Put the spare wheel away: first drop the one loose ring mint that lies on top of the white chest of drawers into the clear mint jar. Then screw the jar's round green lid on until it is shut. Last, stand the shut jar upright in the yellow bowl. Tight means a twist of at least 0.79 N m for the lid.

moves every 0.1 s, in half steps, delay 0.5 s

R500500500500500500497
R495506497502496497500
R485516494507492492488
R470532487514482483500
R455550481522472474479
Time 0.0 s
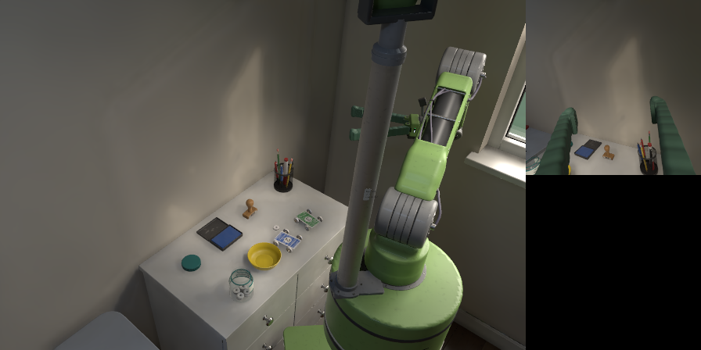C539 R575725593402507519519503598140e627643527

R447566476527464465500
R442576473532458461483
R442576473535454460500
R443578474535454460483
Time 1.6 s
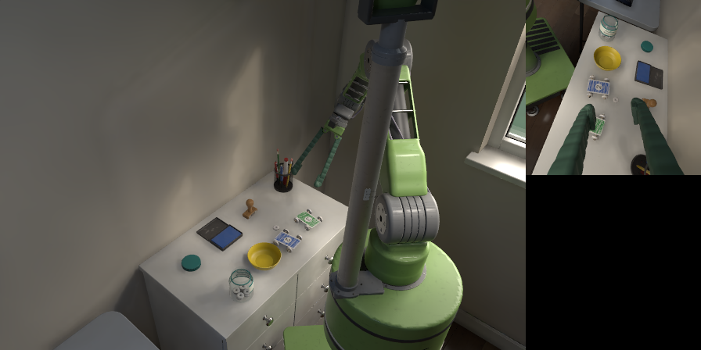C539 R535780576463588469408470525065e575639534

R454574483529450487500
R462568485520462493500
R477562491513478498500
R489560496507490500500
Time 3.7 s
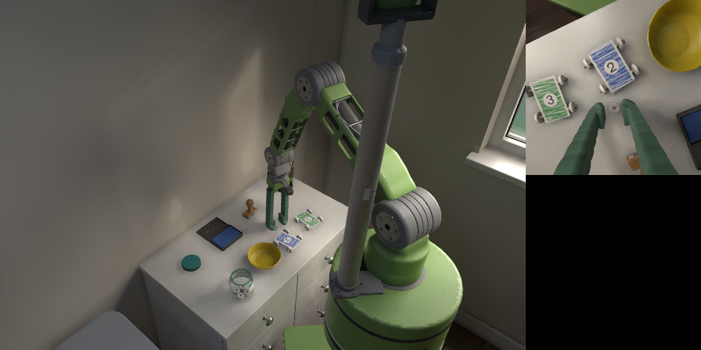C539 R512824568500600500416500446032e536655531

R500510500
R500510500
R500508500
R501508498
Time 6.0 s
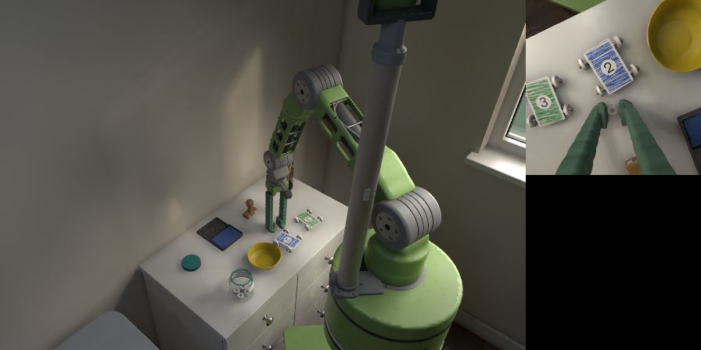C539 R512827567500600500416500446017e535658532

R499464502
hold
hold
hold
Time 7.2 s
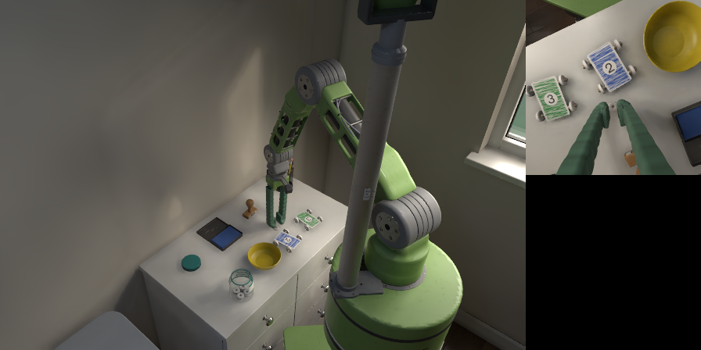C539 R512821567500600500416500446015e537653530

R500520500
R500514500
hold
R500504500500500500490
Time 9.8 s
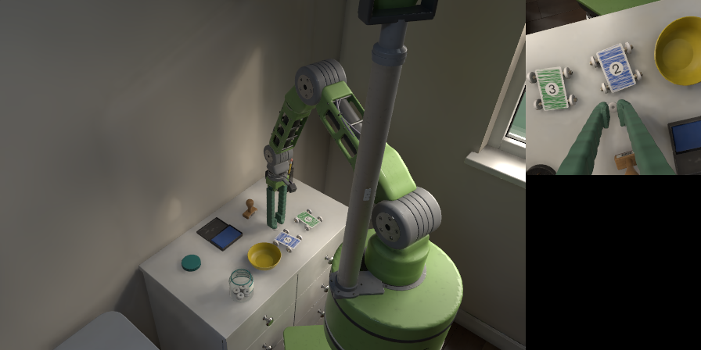C539 R512821567500600500427500432015e537653529

R500512500
hold
R500504500500500500490
R500504500500500500490
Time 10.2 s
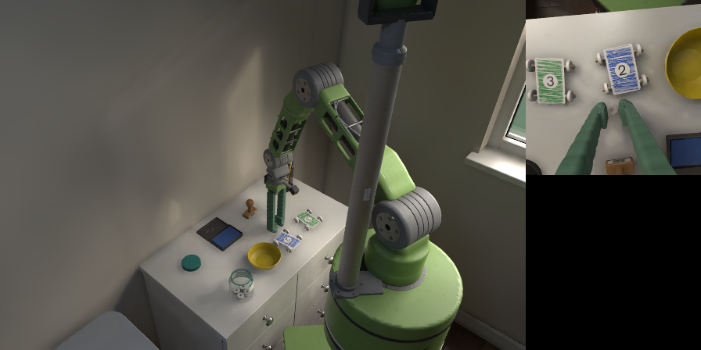C539 R512827566500600500439500421029e535657531

R500504500500500500490
hold
hold
hold
R501506498500500500493
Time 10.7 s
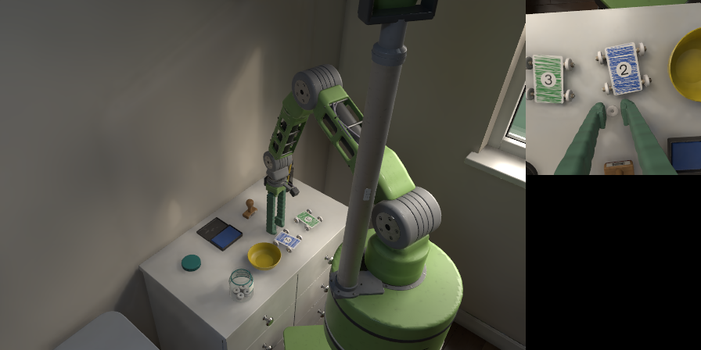C539 R512828566500600500439500421029e535658532

R501506498
hold
hold
R501494498
R501468498
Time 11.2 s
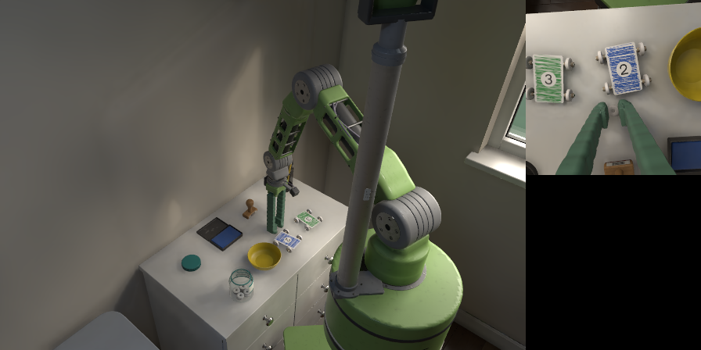C539 R512827567500600500439500420019e535658531

R500458500
R500476500
hold
hold
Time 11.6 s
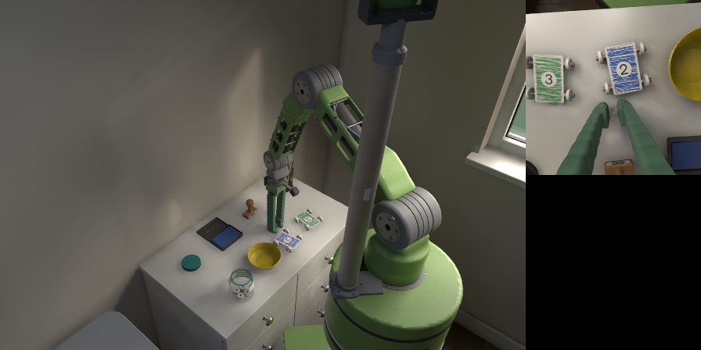C539 R512827566500600500439500420015e535657531

hold
R498506499500492500513
R497516501500482500500
R497520501500478500500
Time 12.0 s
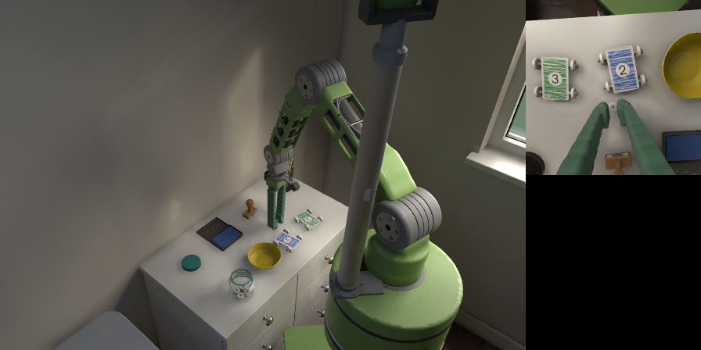C539 R512821566500600500439500420015e537653529

R498520499500478500500
R498518499500486500500
R499516502
R500512500
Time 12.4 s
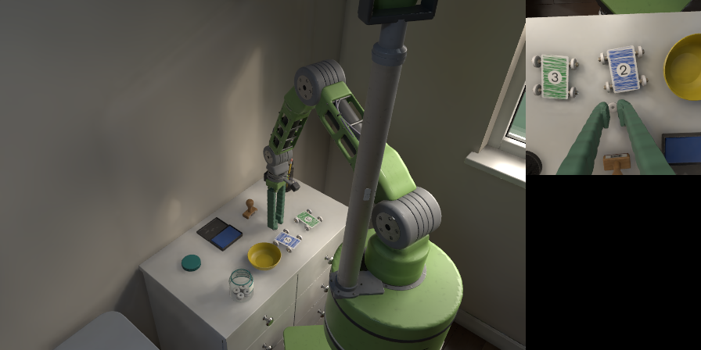C539 R511823566500600500445500417015e536654530

R500508500
hold
R500504500500500500490
R500504500500500500490
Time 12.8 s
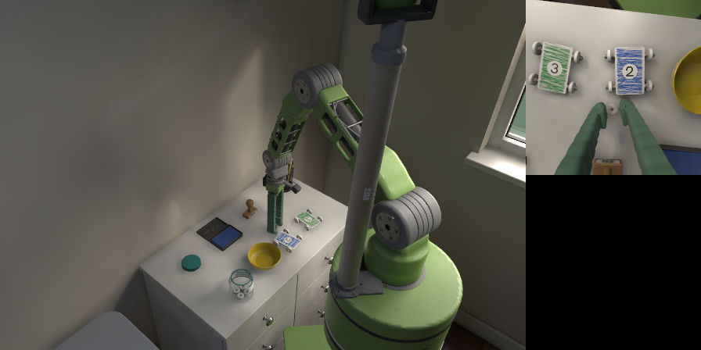C539 R511827566500600500454500411028e535658531

R500504500500500500490
hold
hold
R500504500500500500491
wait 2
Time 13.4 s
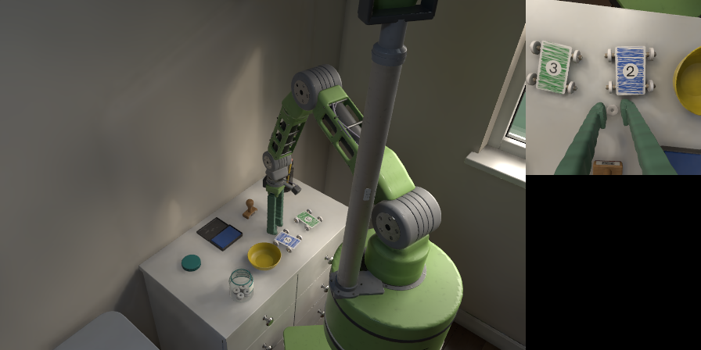C539 R511828566500600500454500411028e535658531

hold
hold
hold
R501498498
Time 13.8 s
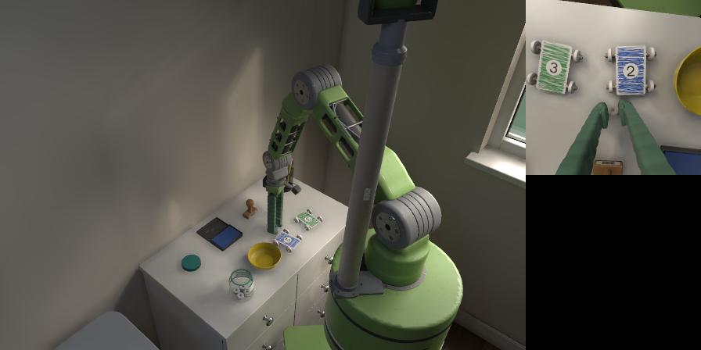C539 R511828566500600500454500411020e535658531

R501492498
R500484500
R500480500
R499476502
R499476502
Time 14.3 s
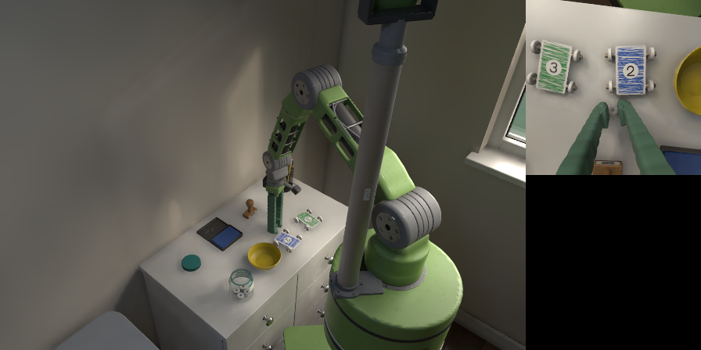C539 R511828566500600500454500411017e535658531

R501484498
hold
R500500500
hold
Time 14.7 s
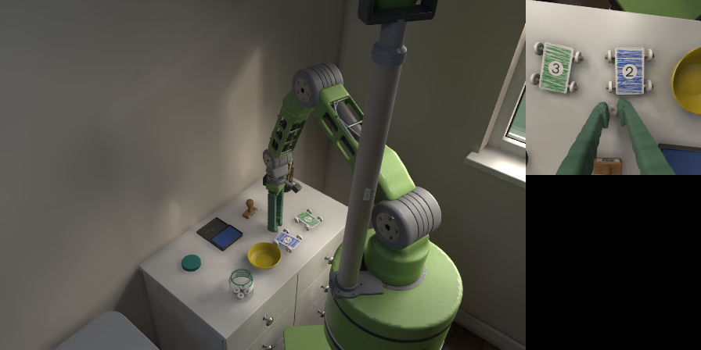C539 R511824566500600500454500411017e536654530

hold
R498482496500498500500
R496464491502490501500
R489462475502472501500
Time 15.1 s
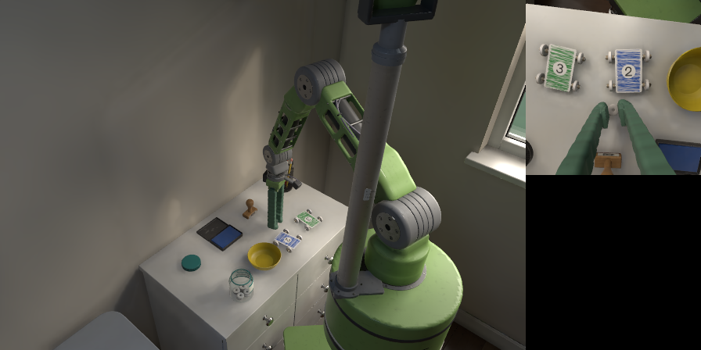C539 R511821566500600500454500411019e536653529

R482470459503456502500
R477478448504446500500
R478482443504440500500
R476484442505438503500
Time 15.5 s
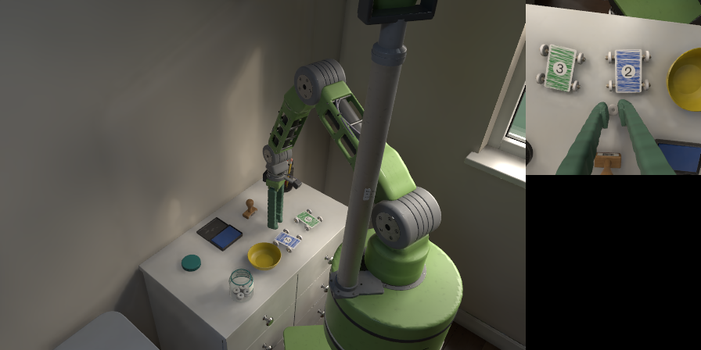C539 R511820566500600500455500411019e536652528

R476486442505438503500
R477486440506436501500
R476484438508436502500
R477484436508434502500
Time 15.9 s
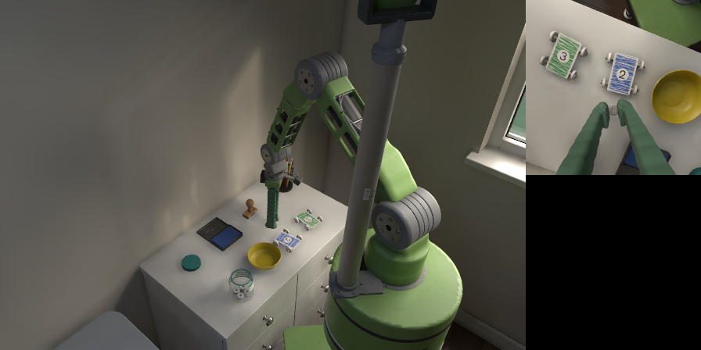C539 R507812556498600504489503401016e534642519

R474482437508434502500
R473482436508432502500
R474484434511432502500
R474484437511434502500
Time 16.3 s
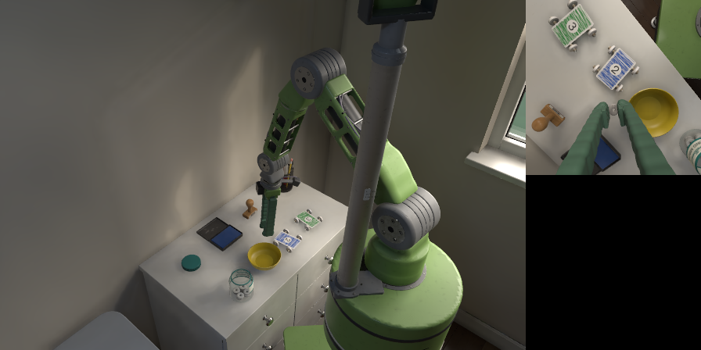C539 R501809543494600507538509408016e532636509

R474484437511436502500
R472484433512436503500
R471484426515430502500
R471484423517426503500
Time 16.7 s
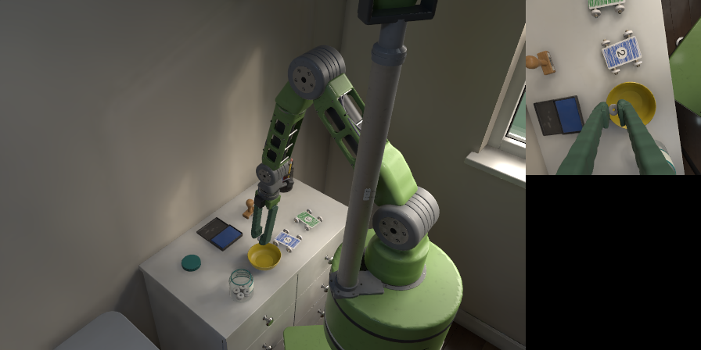C539 R496805529488599510578516440016e530631500

R471484423517424503500
R471482426517426503500
R473482427519428504500
R480494440514442504500
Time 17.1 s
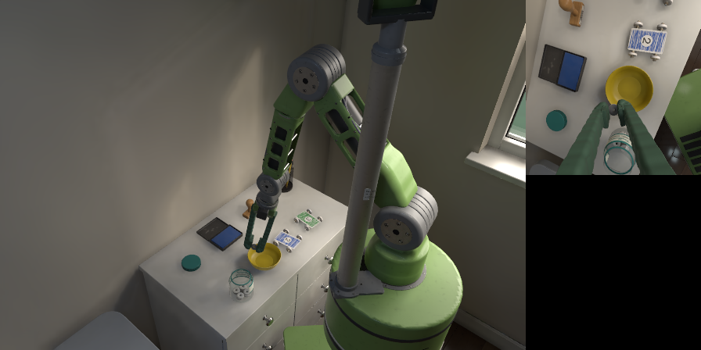C539 R490801515481597512597521487016e528627489

R488510461508462502500
R492514482503480502500
hold
hold
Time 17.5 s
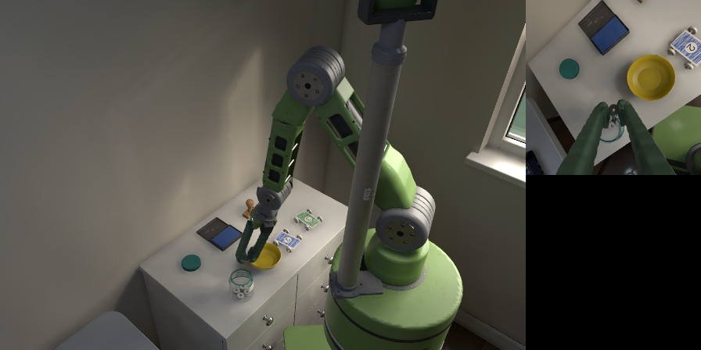C539 R484797499472595513587519544016e527624478

hold
R500500500500500500514
hold
hold
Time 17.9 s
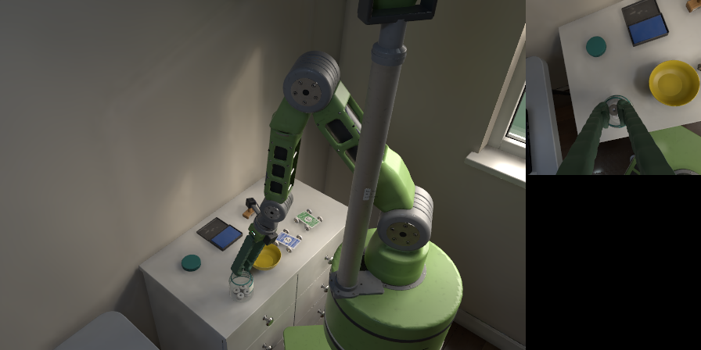C539 R481798491468594512573517566016e524625476

hold
hold
hold
hold
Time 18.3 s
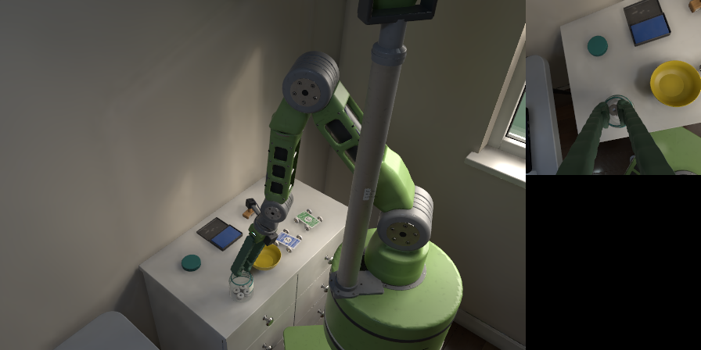C539 R481798491468594511573517566016e524625476

hold
R481496512498502496506
R459496527496504491520
R434510545495506485500
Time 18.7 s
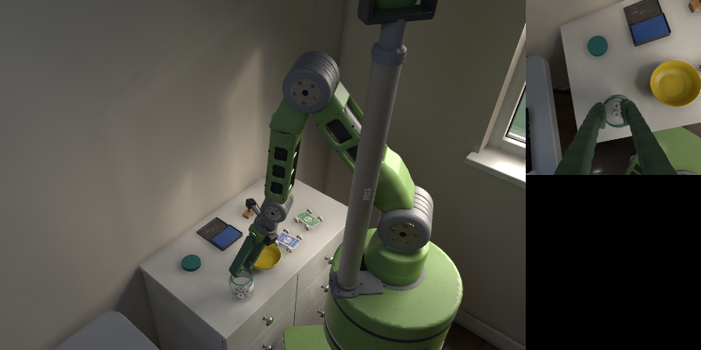C539 R481798491468594511573517566030e524625476

R418528559492508482533
R410536563490510481500
R412536564492510482540
R416532562494508483500
R415532559495508485535
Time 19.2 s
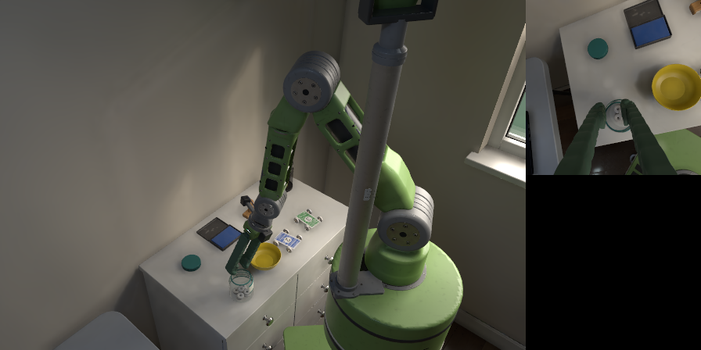C539 R475798495472596510575515565030e522627478

R419532557495508488500
R426532552496508491522
R445534540499506495500
R464540526499502497500
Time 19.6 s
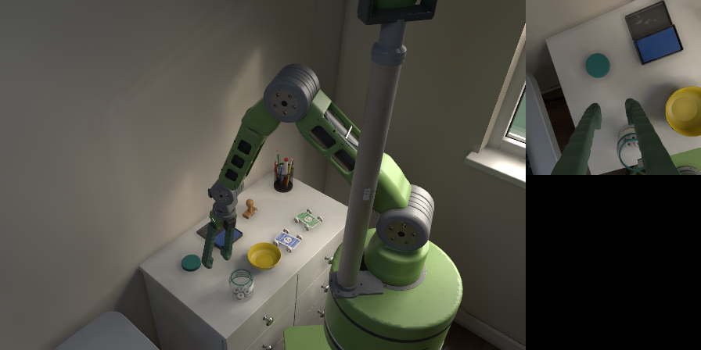C539 R456806509488599504581507558057e510643487

R481538512
R494534503
R498520499
hold
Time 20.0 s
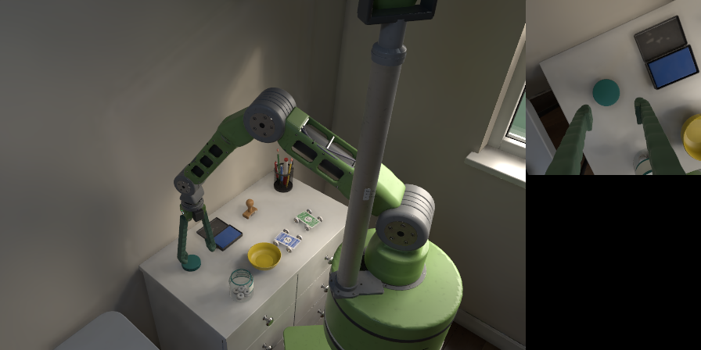C539 R439813521500600500585500553092e500663494

hold
hold
R500514500
R501528498
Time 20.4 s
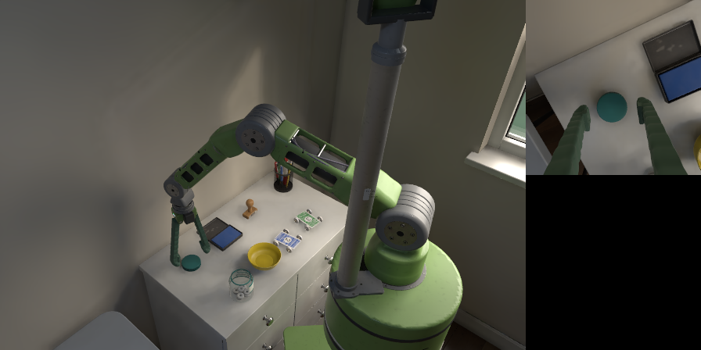C539 R436821523501600499585499553092e497670495

R501534498
R498528499
R500516500
hold
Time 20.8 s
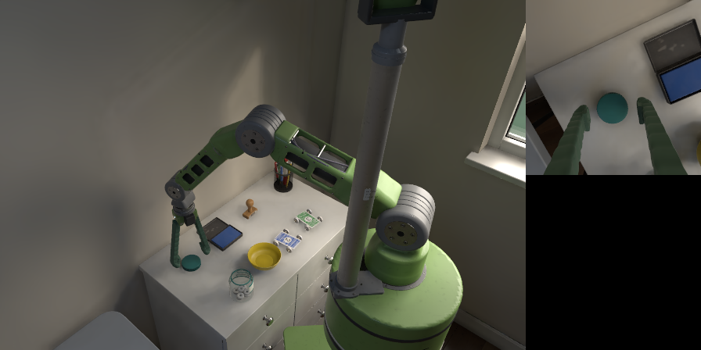C539 R436821523500600500585500553092e497670495

R500500500
R500500500500502500460
R500500500500502500460
R500500500500500500460
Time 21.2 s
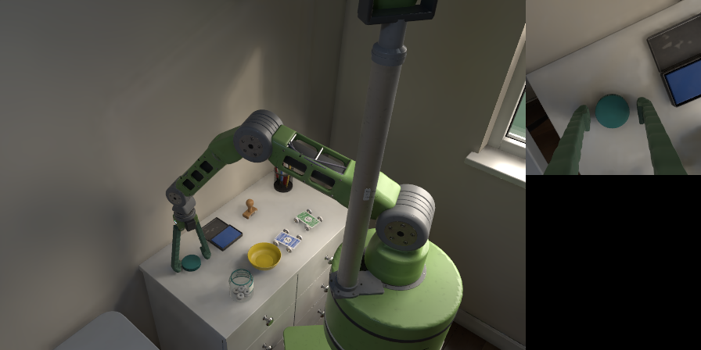C539 R436828523500600500585500553092e496675496

hold
R500500500500500500460
R500500500500500500460
R502500501500500500460
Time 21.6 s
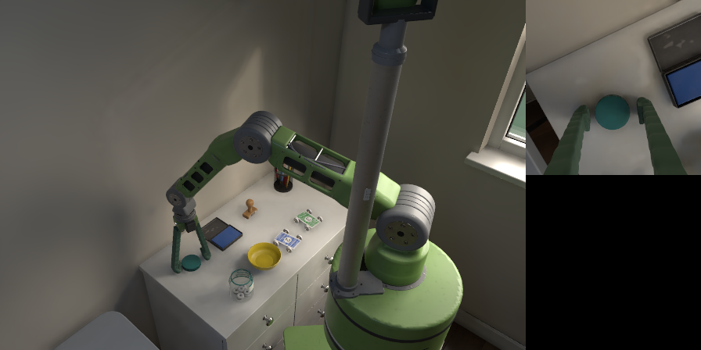C539 R436828523500600500585500552092e496675496

R500502500500500500460
R500502500500500500490
R500502500500500500490
R500502500500500500490
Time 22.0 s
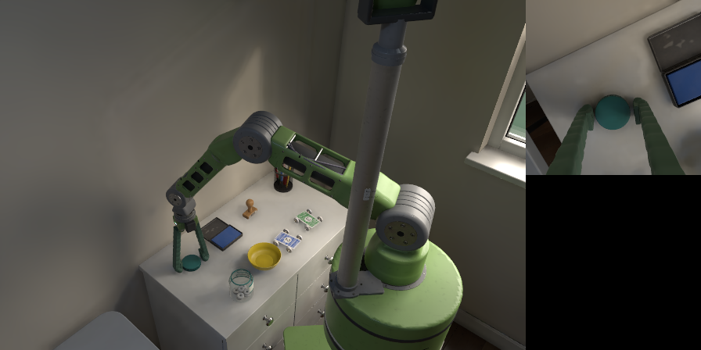C539 R436828523500600500585500552070e496675496

hold
hold
hold
hold
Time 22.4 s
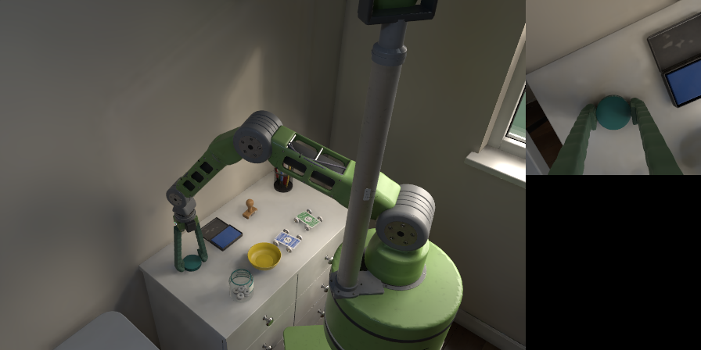C539 R436828523500600500585500552066e496675496

hold
R500478500
R500450500
R501420498
R508404493499498497500
R528404479499492497500
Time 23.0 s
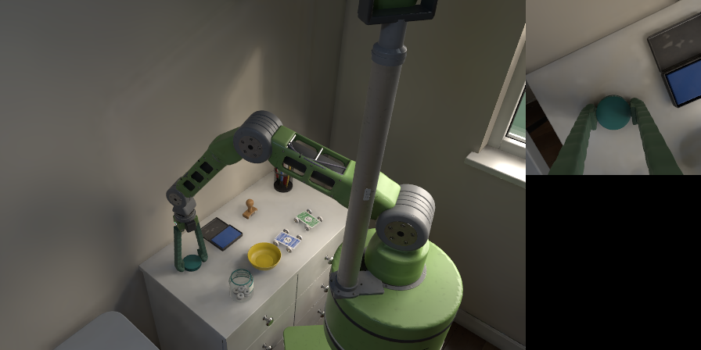C539 R436828523500600500585500552065e496675496

R552420463499486497500
R571448449499482497500
R585472441499480495500
R591486439498478496500
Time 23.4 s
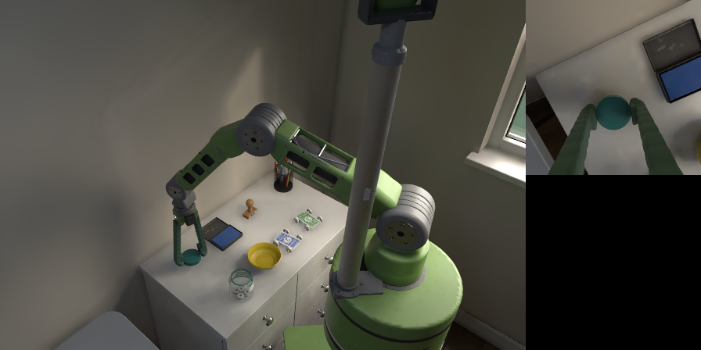C539 R436815523499600500585501553065e500662493

R592492438498476496500
R593494436498476496500
R590492437499478497500
R588492440498478499500
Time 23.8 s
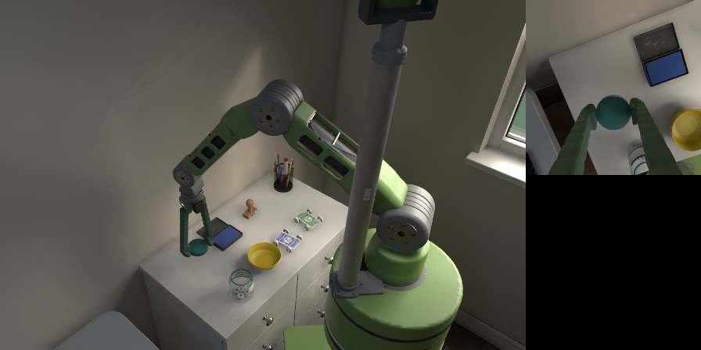C539 R449800513499600501579500562065e510643487

R583494444498478499500
R562502457498484499500
R539506472498490499500
R519506488
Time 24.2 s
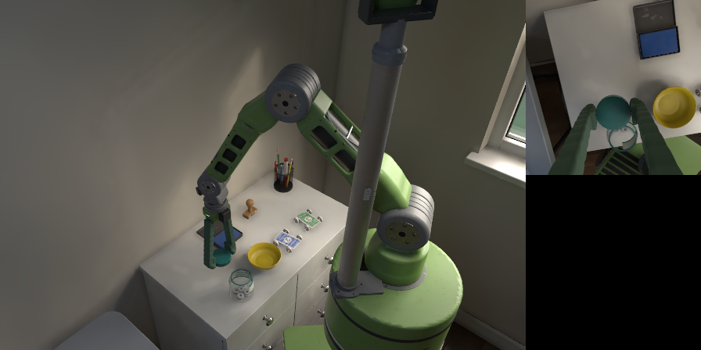C539 R467798501500600500568500573065e516634482

hold
hold
hold
hold
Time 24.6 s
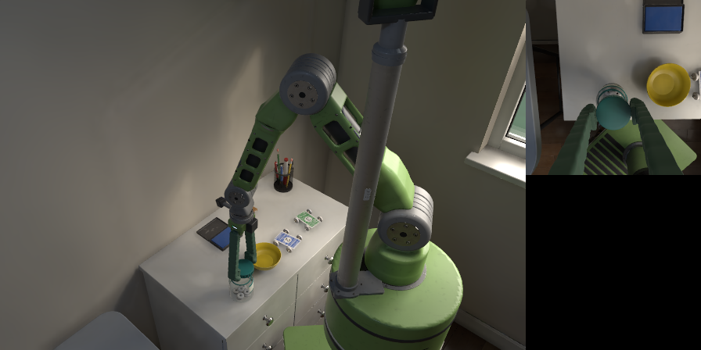C539 R484797489499600501556500583065e523626476

R497502501
R494504503
R491506504
R491506504
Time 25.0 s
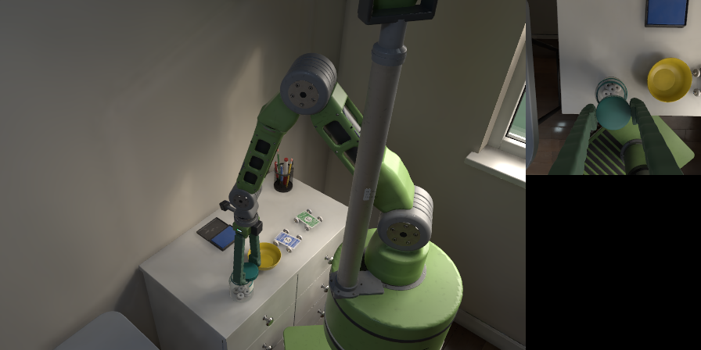C539 R486798488500600500554500584065e523626476

R493504505
R493504505
R492504502
R492504502
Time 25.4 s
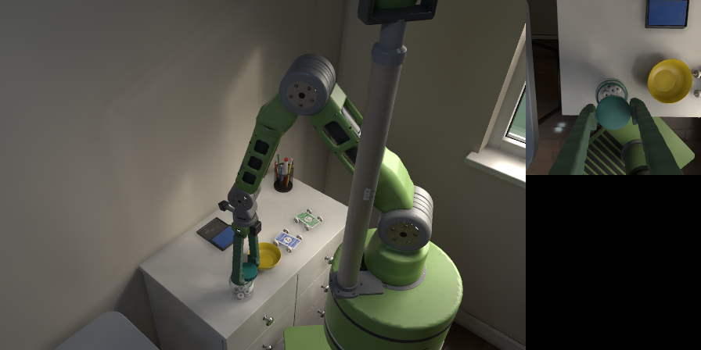C539 R485798488500600500554500584065e522627476

R491504504
R493504505
R493504505
R494506503
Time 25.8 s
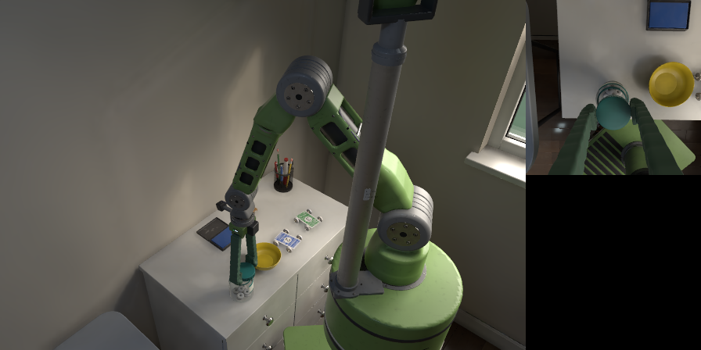C539 R483799489500600500554500584065e521628477

R495508501
R497510501
R500510500
R500510500
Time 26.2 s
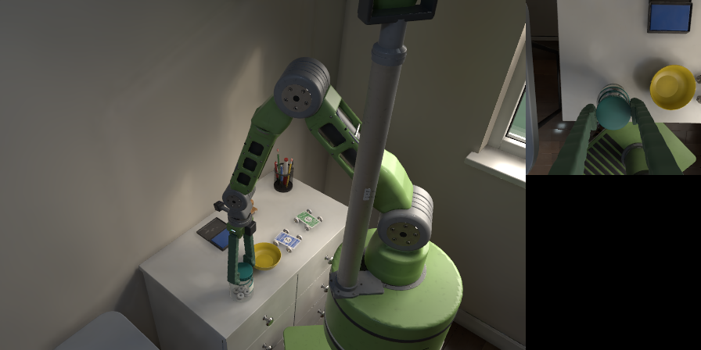C539 R482800490500600500554500584065e519630477

R500498500
R500494500
hold
hold
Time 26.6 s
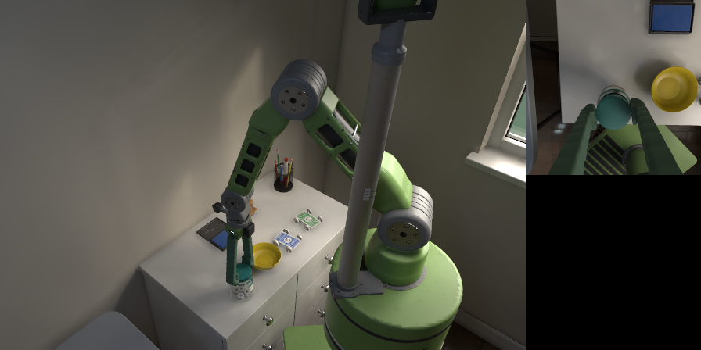C539 R481802490500600500554500584065e518631478

hold
hold
hold
hold
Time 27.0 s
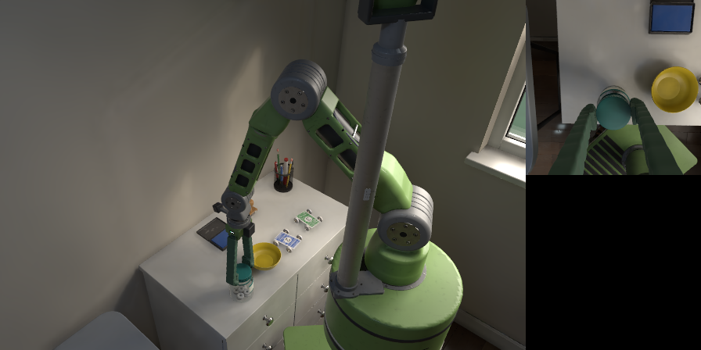C539 R481802490500600500554500584065e518631478

R500498500
hold
R499498502
hold
R498502499
